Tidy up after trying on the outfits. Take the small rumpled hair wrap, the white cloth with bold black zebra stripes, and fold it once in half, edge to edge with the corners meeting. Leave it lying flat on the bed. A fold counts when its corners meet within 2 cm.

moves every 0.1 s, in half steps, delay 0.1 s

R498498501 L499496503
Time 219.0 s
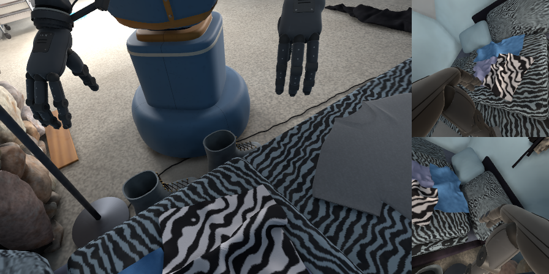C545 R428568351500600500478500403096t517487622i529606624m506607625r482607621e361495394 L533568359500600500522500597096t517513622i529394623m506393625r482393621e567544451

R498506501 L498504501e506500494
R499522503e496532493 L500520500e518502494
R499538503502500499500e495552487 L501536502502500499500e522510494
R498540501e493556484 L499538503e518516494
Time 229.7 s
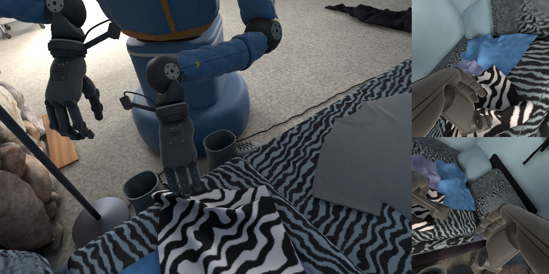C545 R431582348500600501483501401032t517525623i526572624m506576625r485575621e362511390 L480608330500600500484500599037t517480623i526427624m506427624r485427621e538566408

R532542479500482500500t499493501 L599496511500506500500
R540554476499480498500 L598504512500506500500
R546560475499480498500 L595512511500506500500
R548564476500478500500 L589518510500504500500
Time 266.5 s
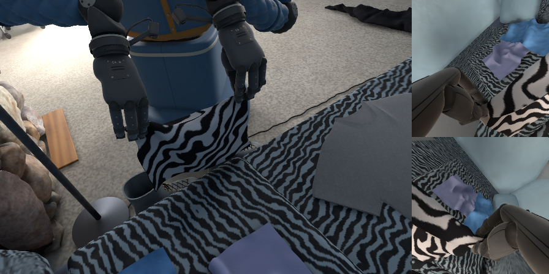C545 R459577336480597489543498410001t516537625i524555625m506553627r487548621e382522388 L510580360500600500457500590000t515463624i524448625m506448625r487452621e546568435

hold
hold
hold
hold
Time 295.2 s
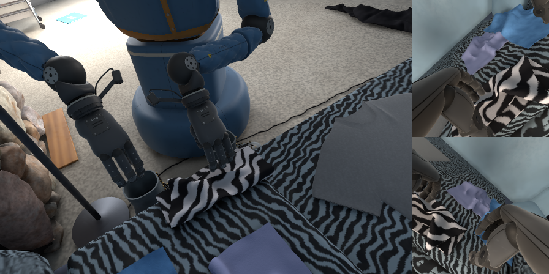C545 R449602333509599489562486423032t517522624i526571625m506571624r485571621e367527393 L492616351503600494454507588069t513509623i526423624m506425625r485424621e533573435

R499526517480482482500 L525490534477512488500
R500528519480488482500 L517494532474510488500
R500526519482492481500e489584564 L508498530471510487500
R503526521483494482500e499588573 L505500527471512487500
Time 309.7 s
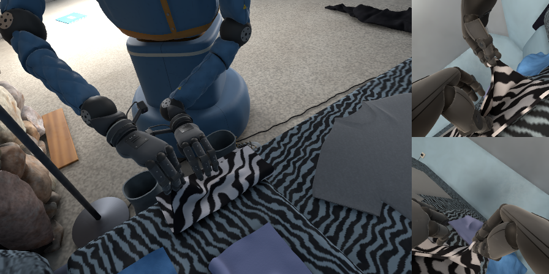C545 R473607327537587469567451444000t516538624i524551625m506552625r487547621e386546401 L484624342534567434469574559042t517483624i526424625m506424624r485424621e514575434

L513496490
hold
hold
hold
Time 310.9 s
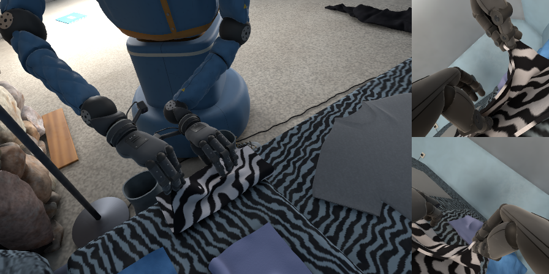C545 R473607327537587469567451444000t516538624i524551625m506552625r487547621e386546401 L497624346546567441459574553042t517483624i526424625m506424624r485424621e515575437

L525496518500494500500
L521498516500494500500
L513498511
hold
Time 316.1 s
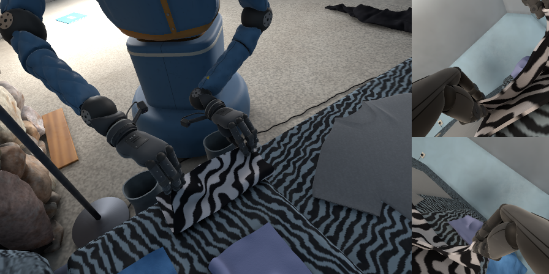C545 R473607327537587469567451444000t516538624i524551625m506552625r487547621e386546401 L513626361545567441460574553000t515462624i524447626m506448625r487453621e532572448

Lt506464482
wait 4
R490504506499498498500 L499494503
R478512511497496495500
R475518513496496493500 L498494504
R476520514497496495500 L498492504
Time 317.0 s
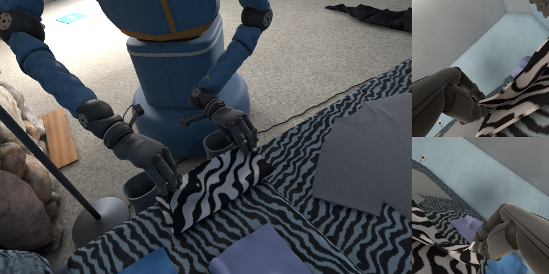C545 R469610328541586468567448446000t516538624i524551625m506552625r487547621e383547402 L513625362545567441460574553000t515462624i524447626m506448625r487453621e532572449

R475520513495494496500 L498494504
R477522512495494496500 L499496505
R478524511497496495500 L497496507
R480524510497496495500 L496496505
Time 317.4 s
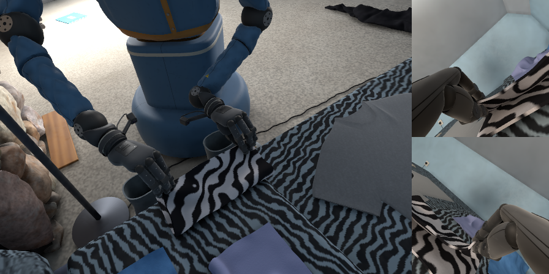C545 R465615330544583467567445450000t516538624i524551625m506552625r487547621e382548403 L513625363545567441460574553000t515462624i524447626m506448625r487453621e532572449

R480524510498496497500 L496498505
R483524510498496497500 L497498507
R486522511496496498500 L497496507
R489518509497496499500 L499496505
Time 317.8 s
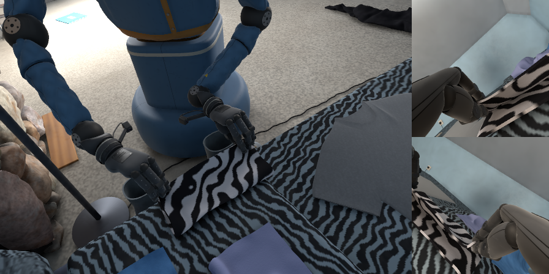C545 R461621332548581467567442453000t516538624i524551625m506552625r487547621e384549404 L512625364545567441460574553000t515462624i524447626m506448625r487453621e532572450

R493508504
hold
R499496503
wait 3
R499494503
hold
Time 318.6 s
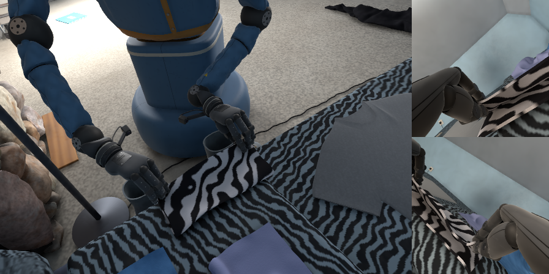C545 R460623332548581467567441455000t516538624i524551625m506552625r487547621e386550405 L512625364545567441460574553000t515462624i524447626m506448625r487453621e531572450

hold
hold
R495502503 L499500503
R493508504 L498504504
R491512505 L498506504
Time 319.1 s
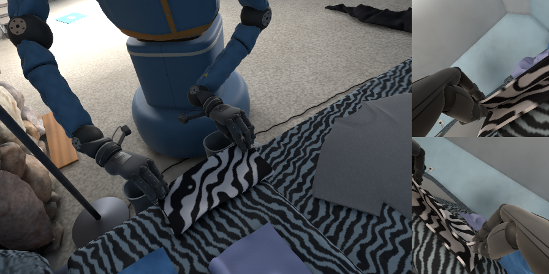C545 R460624332548581467567441455000t516538624i524551625m506552625r487547621e386550405 L512625364545567441460574553000t515462624i524447626m506448625r487453621e531572450

R491512505 L500506504
hold
hold
hold
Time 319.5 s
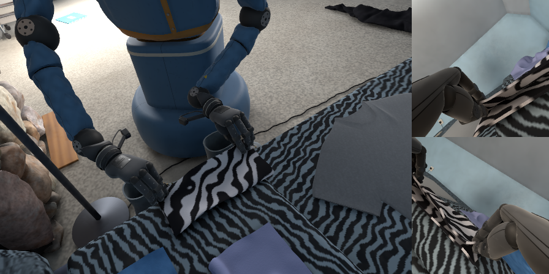C545 R459627333549581467567441455000t516538624i524551625m506552625r487547621e389551406 L511627365545567441460575553000t515462624i524447626m506448625r487453621e531572450

Rt505533484i498481491m500491495r500502501 Lt506467484i498522490m500508495r500498501
Rt503517492i500495497m500501497r499509501 L501496502t503483493i499508496m500499498r499491501
R498494501t501495498i501511499m500513499r499515501 Lt502505499i501491499m500489500r499484501
Rt501484500i502516500m500512500r499516500 Lt501515500i501485499m500484500r498482500
Rt502482501i502516499m500515500 L498496501t501517500i502484499m500485500
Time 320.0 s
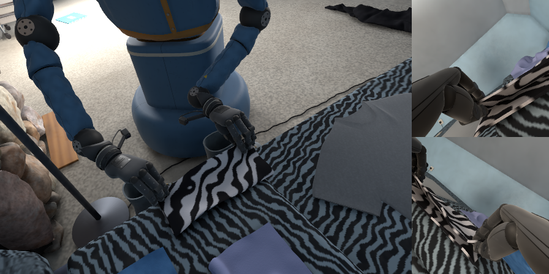C545 R458627333548581467567441455001t515539623i524556625m506557624r487556621e389551406 L511627365545567441460574553001t516462623i524444625m506444624r487444621e531572450

Rt500488501i501510500m500508500r499509499 L498496501t500511500r499492499
Rt500496500i500503500 Li500497500m500497500
Lt500504500r500498500
Ri500499500 Lt500504501m500501500
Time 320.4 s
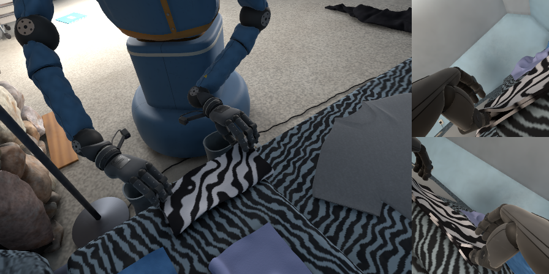C545 R458627333548581467567441455030t517524623i526571625m506570624r485569621e389551406 L512626365545567441460575553029t517474623i526429624m506429624r485430621e531572450

R500492504 L500494500t500505501
R498490504 L498492501
R497490502 L499492503
R496490505 L498490504
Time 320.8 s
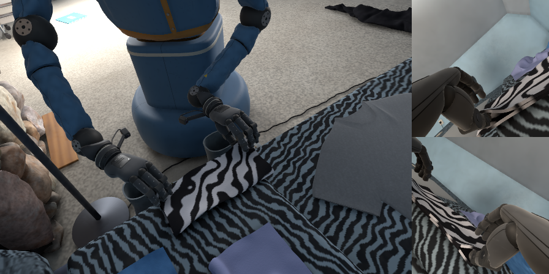C545 R458626333548581467567441455030t517523623i526570625m506570624r485570621e388551406 L511626365545567441460574553030t517477623i526430625m506430624r485429621e531572450

R495488508 L497490507
R491488508 L494490510t499500500
R487490510 L491492512t500498500
R485492514 L489492516
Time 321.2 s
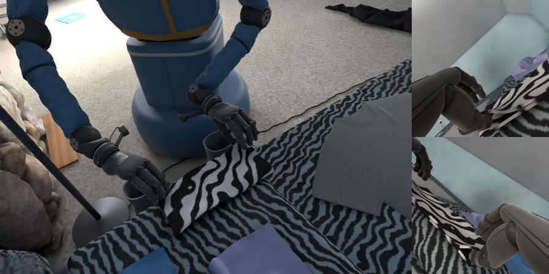C545 R457625334548581467567442455030t517523623i526570625m506570624r485570621e382551406 L510624366545567441460574553032t517479624i526430625m506430624r485430621e531572452

R481494516 L489492521
R478492518 L487492524t500499500
R475488520 L483490526
R474484523 L483484526
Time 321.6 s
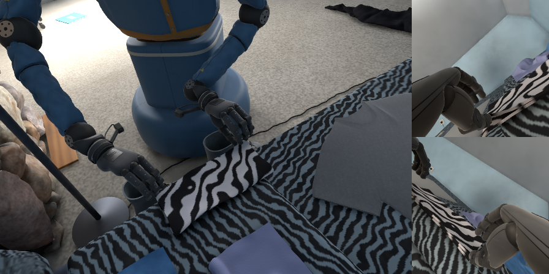C545 R453624336548581467567441455030t517523623i526570625m506570624r485570621e376551407 L508623370545567441460574553031t517477624i526430625m506430624r485430621e530571454

R477480520 L485478525
R480478517 L486476523
R484478512 L490476518
R491480508 L494480510
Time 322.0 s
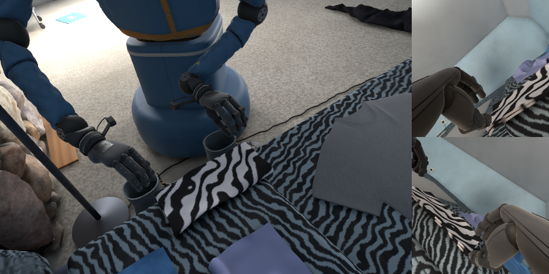C545 R448620340548581467567442455030t517523623i526570625m506570624r485570621e366550410 L504620376545567441460574553030t517477624i526430625m506430624r485430621e530570458

hold
hold
hold
hold
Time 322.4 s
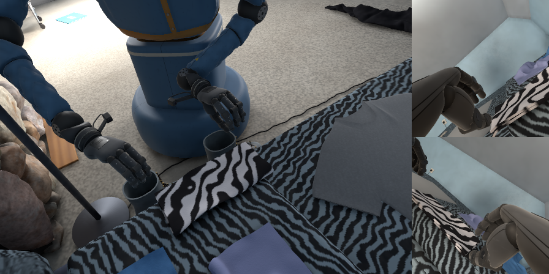C545 R447618341548581467567441455030t517523623i526570625m506570624r485570621e363550411 L504617377545567441460574553030t517477624i526430625m506430624r485430621e530570459

L501496502
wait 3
L504492500506496506500t500505500i500495500m500495500r500495500
L511484498511490510500t500510500i501490500m500490500r499490500
L515478498514484512500
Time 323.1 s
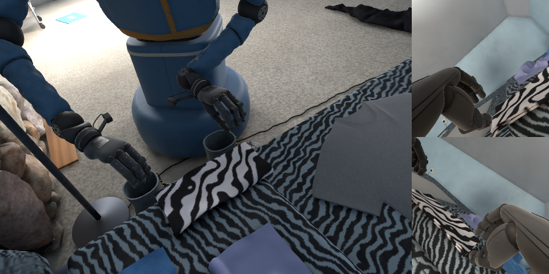C545 R447618341548581467567441455030t517523623i526570625m506570624r485570621e363550411 L505616377545570444457572555036t517479624i526427625m506427624r485427621e531569461

L518476499518482515500
L520478495517480518500
L519480493518478519500
L519482493518478519500e484506493
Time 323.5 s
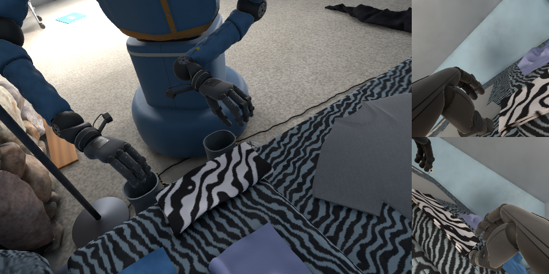C545 R447618341548581467567441455030t517523623i526570625m506570624r485570621e363550411 L508613377543580458443560556050t517486624i527420625m506420624r484420621e529569463

L519484493517478520500
L518488491515478521500
L516490493515478521500
L516492493513478522500
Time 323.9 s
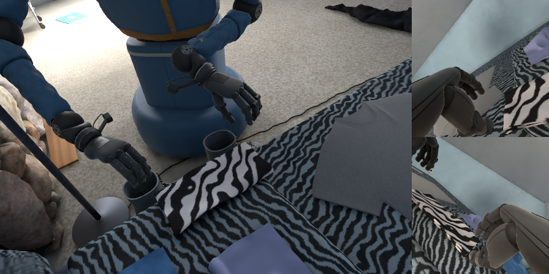C545 R447618341548581467567441455030t517523623i526570625m506570624r485570621e363550411 L512610376534591476425542551050t517486624i527420625m506420624r484420621e526570462

L516494493513476522500
L515496491512476523500
L514498492509478523500
L514498492509478523500
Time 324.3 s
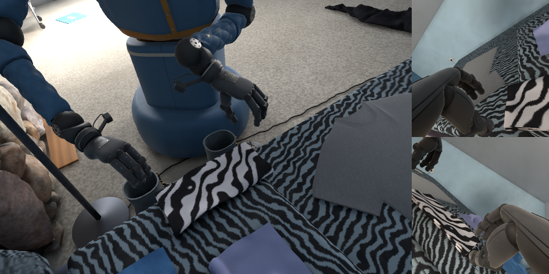C545 R447618341548581467567441455030t517523623i526570625m506570624r485570621e363550411 L515610374520598491411522540050t517486624i527420625m506420624r484420621e520572459

L515498491510478524500e483508471
L515500491508478525500
L515500491505476525500
R501498502 L514500492505476525500
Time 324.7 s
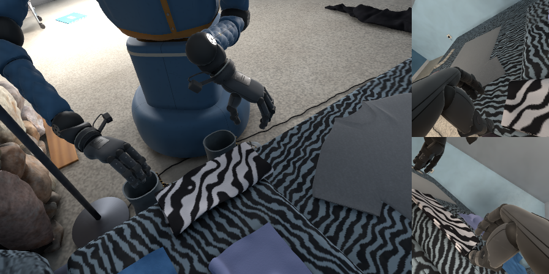C545 R447618341548581467567441455030t517523623i526570625m506570624r485570621e363549411 L518611372502600499403502525050t517486624i527420625m506420624r484420621e515573454

L515502494504478523500e497506472
L515502494503478524500e514504473
L515502494501476525500e506504475
L514502492499476526500e492504479
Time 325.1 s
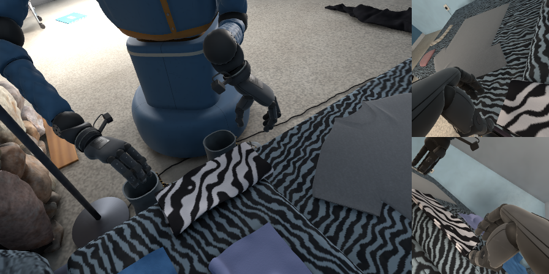C545 R447618341548581467567441455030t517523623i526570625m506570624r485570621e363550411 L520612370480598501402480504050t517486624i527420625m506420624r484420621e514575448

L512504493499478526500e499502482
L513504495498478524500e511502484
L513506495498476524500e519502489
L511508496496476525500e518500491
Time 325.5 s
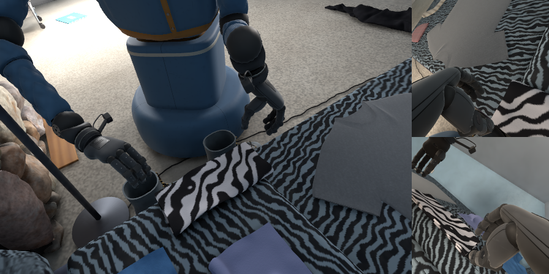C545 R447618341548581467567441455030t517523623i526570625m506570624r485570621e363550411 L523613368461592495409461488050t517486624i527420625m506420624r484420621e516575445

L509508495494478525500e517498497
L507510496494478525500e515498502
L508510498493476523500e516498507
L508512498491476524500e514498512
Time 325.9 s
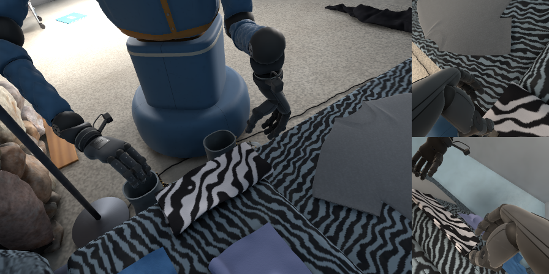C545 R447618341548581467567441455030t517523623i526570625m506570624r485570621e363549411 L524615367447584484420445476050t517486624i527420625m506420624r484420621e519575446

L505516497489478525500e513498513
L504518495488478523500e510496517
L503524498489478521500e511494519
L501540497490484515500e522494517
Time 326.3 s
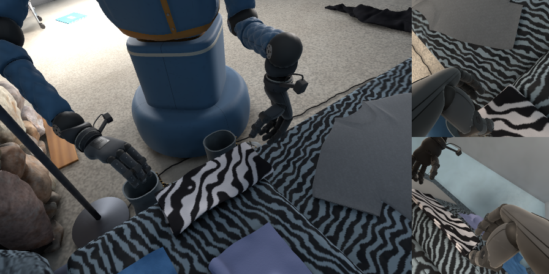C545 R447618341548581467567441455030t517523623i526570625m506570624r485570621e363550411 L525619365437571468437430468050t517486624i527420625m506420624r484420621e521574449

L499556498495490508500e533492513
L496552498498496504500e534492503
L497538499e530494499
L498520501e517498497
